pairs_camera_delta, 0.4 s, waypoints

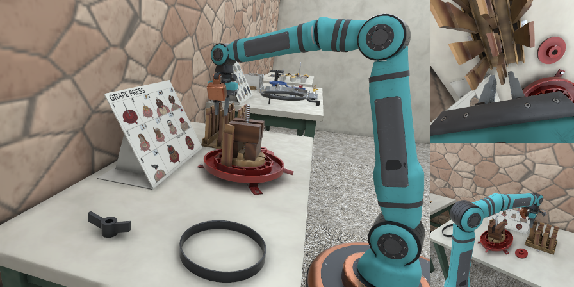R 25 -128 1297, -5 95 30, 95 14 -27, 27. Base. Camera 418, 5 -95 -30

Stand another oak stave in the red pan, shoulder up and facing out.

position x=+1 y=-5 z=-1 rotation rx=-0.1 ry=+0.6 rz=+0.3 grip=-27 | base forward=+0 left=+0 turn_left=+0.0
